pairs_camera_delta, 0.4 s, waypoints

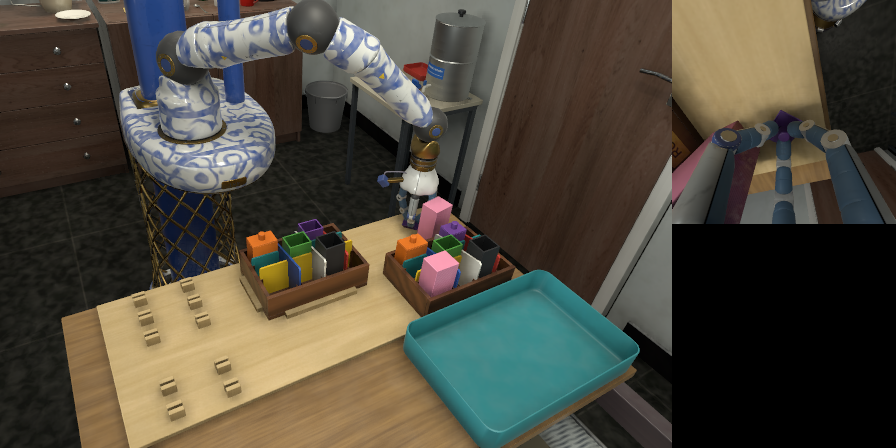R 188 -15 1222, -6 79 61, 31 -57 76, 13, tips 0 -16 147, 12 6 147, -12 7 147. Base. Camera 758, 6 -79 -61

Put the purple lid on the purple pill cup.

position x=-3 y=+0 z=-3 rotation rx=+0.0 ry=-0.4 rz=-0.3 grip=-13 thumb thumb_x=+0 thumb_y=+10 thumb_z=-3 index index_x=-11 index_y=-6 index_z=-7 middle middle_x=+11 middle_y=-6 middle_z=-7 | base forward=+0 left=+0 turn_left=+0.0
